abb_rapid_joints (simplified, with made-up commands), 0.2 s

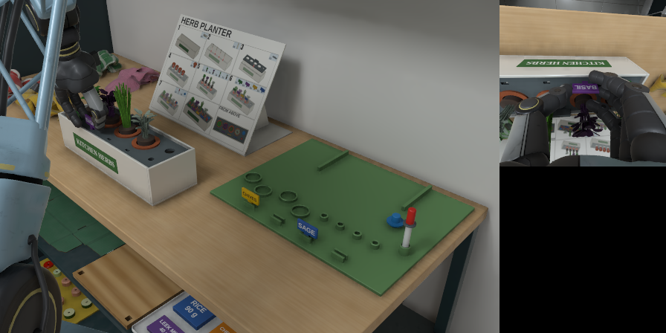R joints -9 39 27 92 -34 46 -10, 760 339 128, 24 0 -97, 45 89 11, 44, tips 0 -30 176, 30 19 176, 0 38 179, -30 18 175. Torso joints 504. Base. Camera -190 -374 662, 81 27 -51, 31 -95 0
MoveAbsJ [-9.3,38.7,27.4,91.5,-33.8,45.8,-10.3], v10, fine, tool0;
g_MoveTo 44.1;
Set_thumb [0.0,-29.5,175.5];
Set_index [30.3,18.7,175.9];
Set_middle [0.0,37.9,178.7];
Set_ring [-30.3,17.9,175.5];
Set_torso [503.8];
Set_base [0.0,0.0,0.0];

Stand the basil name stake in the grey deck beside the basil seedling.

MoveAbsJ [-9.3,38.7,27.4,91.5,-33.8,45.8,-10.4], v10, fine, tool0;
g_MoveTo 29.3;
Set_thumb [0.0,-19.5,173.5];
Set_index [30.3,18.6,175.9];
Set_middle [0.0,20.9,175.7];
Set_ring [-30.3,18.7,175.8];
Set_base [0.1,0.0,0.0];
